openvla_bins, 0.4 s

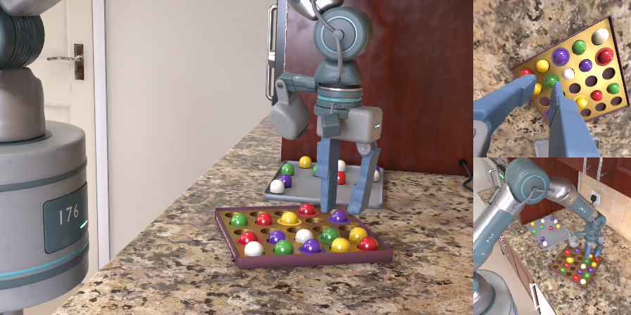R 142 68 990, -3 97 24, -84 -15 52, 29. Camera 361, 2 -97 -23

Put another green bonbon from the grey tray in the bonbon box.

131 105 200 127 118 125 75
